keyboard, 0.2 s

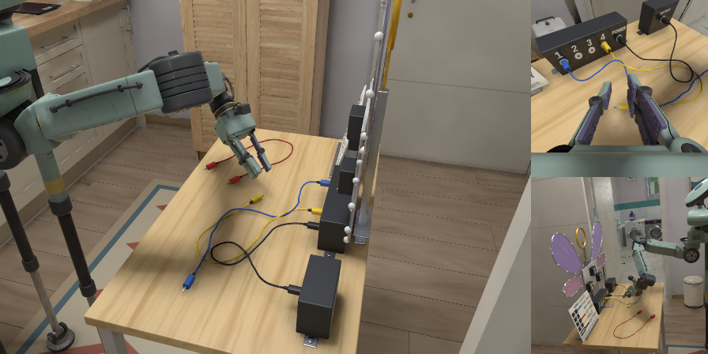R -11 577 916, 52 60 -61, -77 0 -64, 26. Base. Camera 675, 0 55 83, 100 -1 0

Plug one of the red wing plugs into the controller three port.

> a6 f2 w12 i2 e12 j1
